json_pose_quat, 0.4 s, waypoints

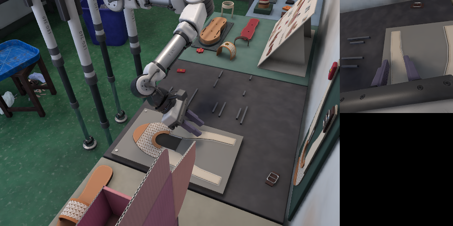R 778 -240 828, 70 30 -65, 39 -92 -1, 35. Base. Camera 1099 -759 1485, -46 55 -69, 80 60 -5
{"arm": {"position": [0.778, -0.240, 0.828], "rotation": [0.085, -0.891, -0.179, -0.407], "gripper": 0.035}, "base": [0.000, 0.000, 0.000]}

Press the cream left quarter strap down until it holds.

{"arm": {"position": [0.723, -0.264, 0.822], "rotation": [0.083, -0.890, -0.184, -0.410], "gripper": 0.000}}
